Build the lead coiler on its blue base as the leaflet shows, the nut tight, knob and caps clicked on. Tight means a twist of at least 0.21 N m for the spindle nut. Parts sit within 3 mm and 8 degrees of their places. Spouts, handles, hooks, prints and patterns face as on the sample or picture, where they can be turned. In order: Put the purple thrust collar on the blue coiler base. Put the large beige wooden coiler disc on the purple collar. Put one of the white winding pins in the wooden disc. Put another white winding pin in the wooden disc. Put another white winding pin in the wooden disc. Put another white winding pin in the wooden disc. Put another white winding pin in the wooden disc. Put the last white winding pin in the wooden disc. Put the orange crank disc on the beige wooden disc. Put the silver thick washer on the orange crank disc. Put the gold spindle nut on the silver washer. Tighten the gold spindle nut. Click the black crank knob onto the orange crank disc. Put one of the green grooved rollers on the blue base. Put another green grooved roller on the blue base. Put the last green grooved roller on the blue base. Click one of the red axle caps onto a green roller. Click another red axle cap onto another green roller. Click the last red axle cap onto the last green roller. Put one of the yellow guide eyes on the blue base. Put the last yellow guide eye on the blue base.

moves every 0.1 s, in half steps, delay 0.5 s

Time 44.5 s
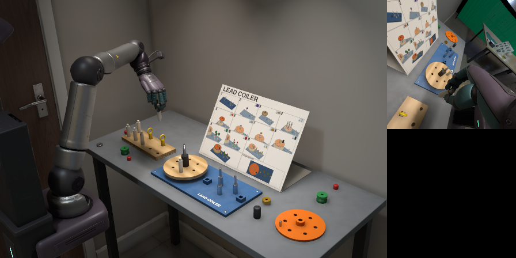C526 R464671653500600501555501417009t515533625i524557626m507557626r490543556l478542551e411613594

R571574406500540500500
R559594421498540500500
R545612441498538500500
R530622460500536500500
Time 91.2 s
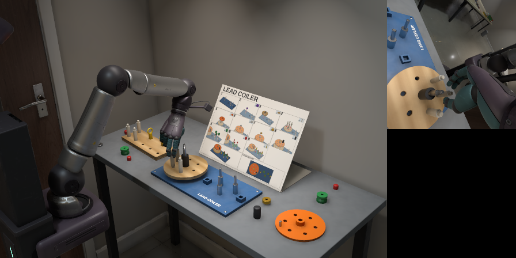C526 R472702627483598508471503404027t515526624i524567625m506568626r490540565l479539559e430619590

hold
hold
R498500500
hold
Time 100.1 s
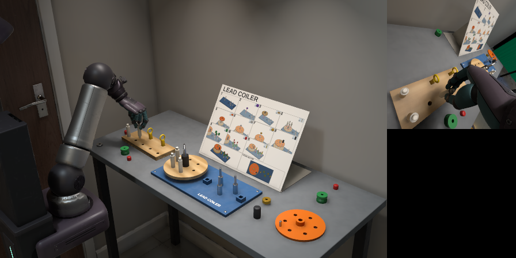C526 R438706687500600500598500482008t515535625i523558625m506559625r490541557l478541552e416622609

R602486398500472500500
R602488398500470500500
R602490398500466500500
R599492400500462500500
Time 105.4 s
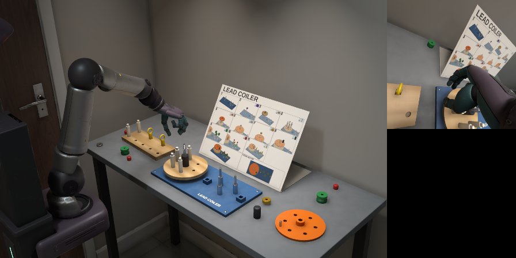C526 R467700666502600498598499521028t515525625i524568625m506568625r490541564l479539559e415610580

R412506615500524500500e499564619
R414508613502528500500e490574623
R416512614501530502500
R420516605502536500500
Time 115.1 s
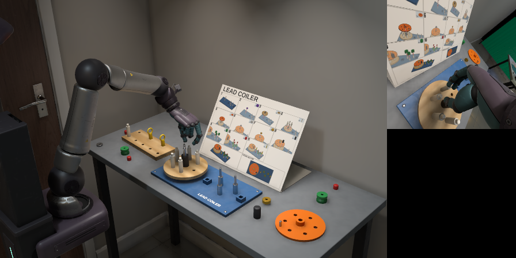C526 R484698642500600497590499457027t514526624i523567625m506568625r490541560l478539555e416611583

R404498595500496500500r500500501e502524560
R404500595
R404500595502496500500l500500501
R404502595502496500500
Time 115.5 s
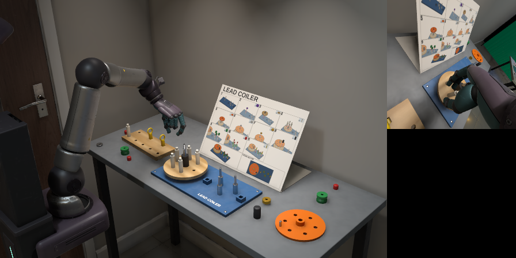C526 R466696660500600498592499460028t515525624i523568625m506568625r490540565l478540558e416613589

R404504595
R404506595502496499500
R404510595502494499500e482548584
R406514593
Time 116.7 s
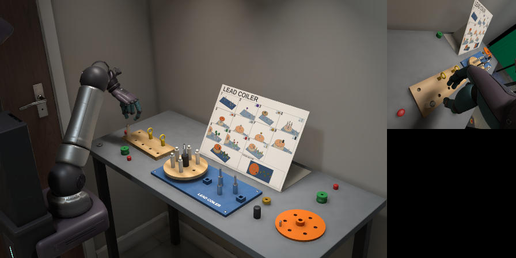C526 R420703706500600499595499468028t515525624i523568625m506568625r490540566l479539560e408632626

hold
R500518498
R501536496t500505500i500496500m500495500
R501550496
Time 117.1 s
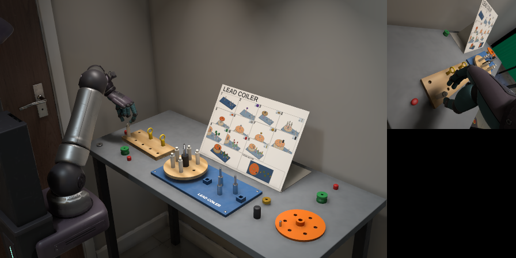C526 R418706708500600500595500469028t515525624i523568625m506568625r490540566l479539560e406635628

R501546496t500505500i500496500m500495500e510516511
R501530496502500500500t500504500i500496500m500495500
Rt500504500i500496500m500495500
Rt500504500i500496500m500495500
Rt500504500i500496500m500495500
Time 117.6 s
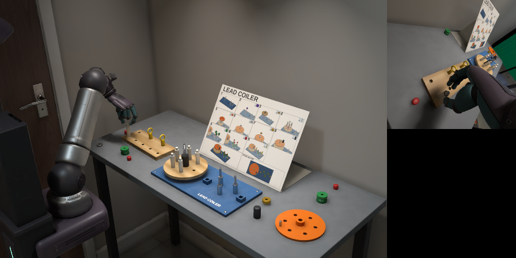C526 R418711707500600500595500469022t515529624i524566625m506565625r490540566l479539560e407636629

Rt500499500i500496500m500499500
Ri500496500m500500499
Ri500495500
Ri500495500
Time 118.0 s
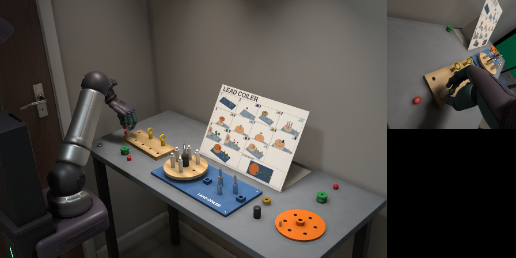C526 R418715707500600500595500469013t515533625i524561625m506560626r490540566l479539560e408637630

Rt500501500i500495500
Rt500506498i500499499m500498499
Rt500508498r500500497l500500498
Rt501508498i499500499
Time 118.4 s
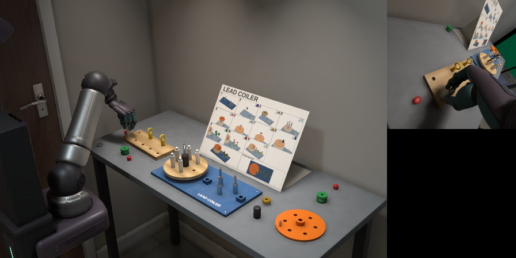C526 R418715707500600500595500469012t515531625i524556626m506559625r490540566l479539560e408637630

R499490498i499498499m500497499r500500497l501500497
R499474498t501507499i499496499r500500497
R500446498t501507498i499495498m499496498r500500497l501501498
R501418496r500500497l500500498
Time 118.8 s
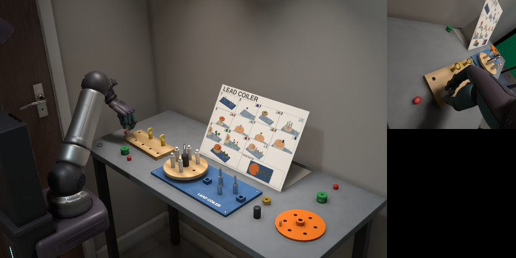C526 R418715707500600500595500469009t515533624i524556625m507559625r490540565l478539559e408637630

R506392491r500500497l500500498
R510374482i499497499m500496499l500500498
R521368470e501462459
R533370454r500501498l500501498e508456448
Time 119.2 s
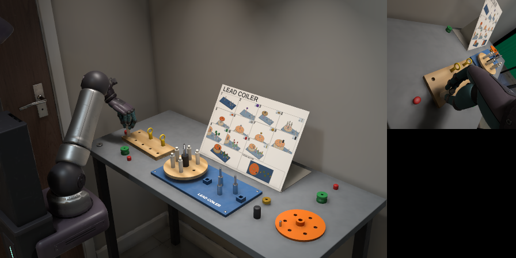C526 R418712707500600500595500469009t515534624i524555625m507559625r490540562l479540556e408636629

R550388436e517450434
R565412416
R576442401t500507498r499501499l500501499
R585468392
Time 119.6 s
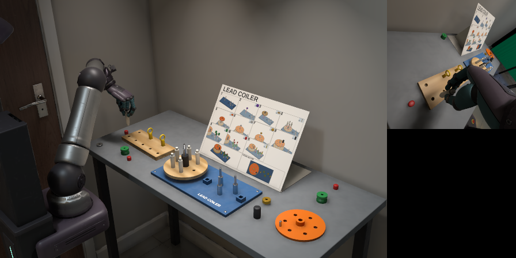C526 R420690705500600500595500470008t516534624i524555625m506559625r490540559l479540554e406630624

R588486387
R590496385r500502499
R589498383t500508498i499496499m500495498l500500499
R591500384t500509497i499495498
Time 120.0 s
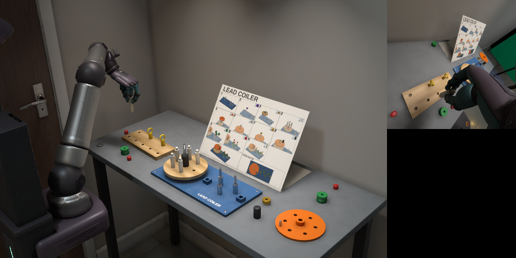C526 R429677694500600501595500469008t516534624i524555625m506559625r490541557l478541552e409621611

R591498384t500510497e483470414
R590498385
R588498385
R588498385t500509498i499496499
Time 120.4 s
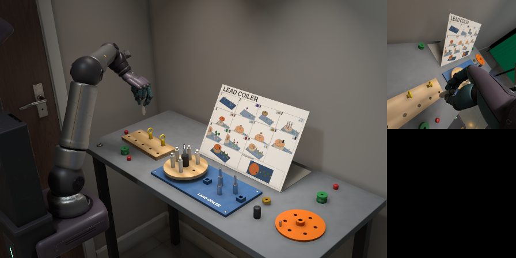C526 R446676673500600501595500470008t516534624i524555625m506559625r490543556l478542551e410612593

R588498385t500507498i499497499
R591498384t500509498i499496499
R588508385t500508498
R588522387t500507498i499497499m500496498
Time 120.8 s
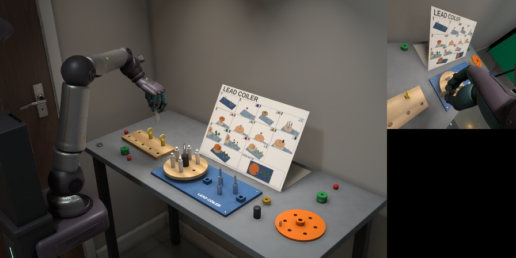C526 R462676655500600500595500470008t515534624i524555625m506559625r490543556l478542551e406607579

R579548399
R567578413t500508498m500495498
R550604434t500507498
R533620454t500509497i499496498
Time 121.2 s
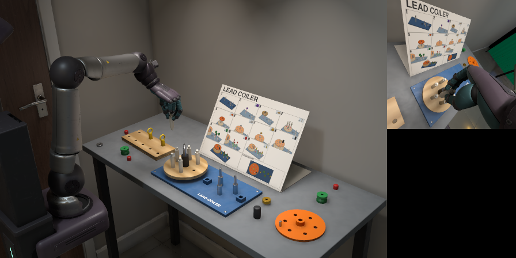C526 R475676639500600500595500470008t515534624i523555625m506559625r490543556l478542551e400605571

R517616473t500510497
R507596487i499495498
R501564496m500494497
R499534498t500506498i500497499m500496498
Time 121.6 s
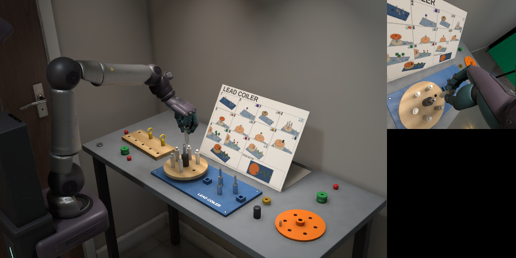C526 R488690623500600500595500469008t515534624i523555625m506559625r490543556l478542551e401606570

hold
hold
Rt500507498
hold
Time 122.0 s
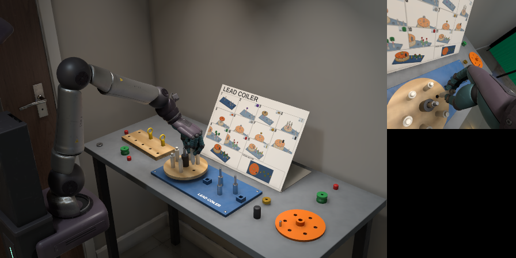C526 R490704621500600500595500470008t515534624i523555625m506559625r490543556l478542551e408607573

R500498500498500500500t500509498i499497499m499495498
R502500500495500503500t501511497i499496499m499494498
R503504503491500504500
R501512502i499495498m500493497e521506505
R500516502
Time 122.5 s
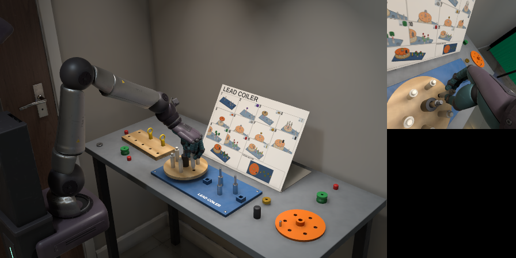C526 R490706621500600500595500469008t515534624i524555625m507559625r490543556l478542551e408607574

R500514498
hold
hold
hold
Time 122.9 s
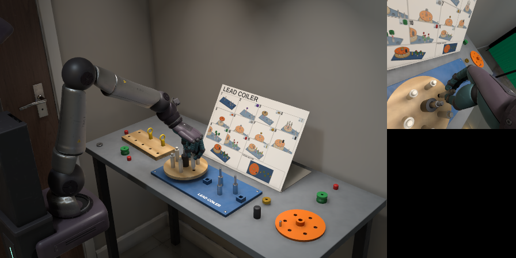C526 R490707621498600496595500470007t515534624i524555625m506559625r490543556l478542551e411608575

R498508500t500512497m500493497
R498516500t500514495i498495498m500492496
R496524499t501515495i498494498m500491496
R497526497t501516494
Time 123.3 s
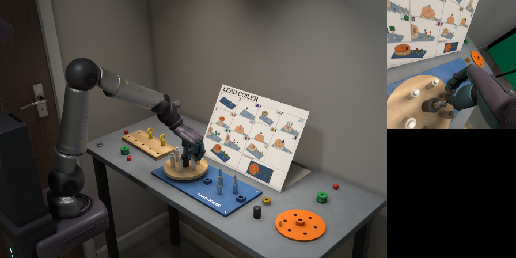C526 R490708621498600496595500469007t515534624i524554625m506558625r490543556l478542551e412608575

R497522497
hold
hold
hold
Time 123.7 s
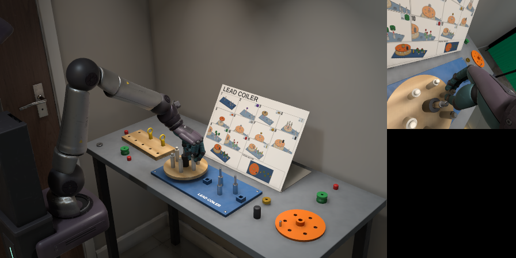C526 R490710621499600496595500469007t515534624i523554625m506558624r490543556l478542551e413609576

R499506498t500508498i499497499m499495498
R499496498t500500501i500500501m500499500
R499480498t500498500i500502500m500502500
R501462496t500500499i500501500m501501500
R509444488500504500500t500499499i500503499m500502500
R522438476502510499500t500497500i500504500m500504500
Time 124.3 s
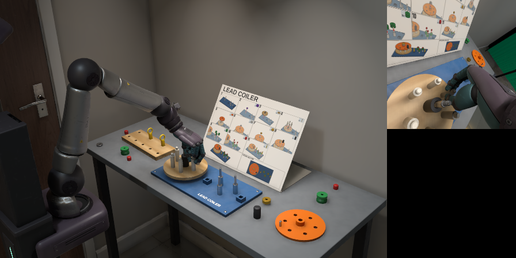C526 R490711621499600496595500469007t515534624i523554625m507558624r490543556l478542551e413609576

R548446452502516499500t500485500i500518500m500515500r500498504l501498502
R572458428502518499500i500517501r500499503l501497503
R589472410500518500500t500490500i500514500r500498507l500499504
R596482403500514500500l500499503
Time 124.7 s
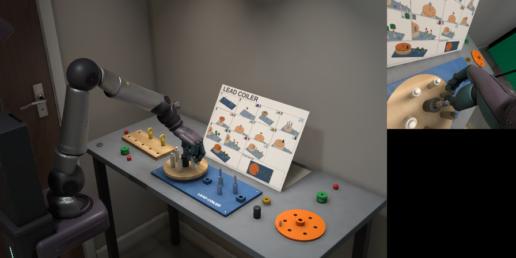C526 R491706621498600496595500469011t515532624i523556625m507560625r490543556l478542551e411608575

R598488404500512500500m499501501r500500504e544512486
R598492404500510498500r500500502l501500502e551516483
R598494404500510498500r500500502l501500502
R596496403500510498500r500500502
